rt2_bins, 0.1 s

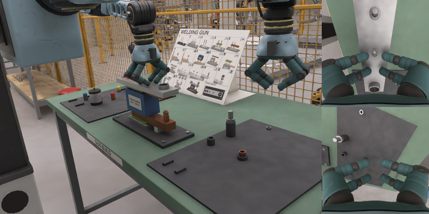R 461 -384 165, 0 0 -100, 32 -95 0, 18, tips 19 -17 109, 19 17 109, -19 17 109, -19 -17 109. L 334 -25 142, 1 0 -100, 100 0 1, 22, tips 19 19 108, 19 -19 108, -19 -16 109, -19 15 109. Base. Camera -129 -778 381, 52 79 -33, 81 -58 -9

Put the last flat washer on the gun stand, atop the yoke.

0 128 128 128 128 128 128 214 128 128 128 128 128 128 128 128 128 128 128 128 128 128 130 128 128 128 186 128 128 128 128 127 128 128 128 128 128 128 128 128 128 128
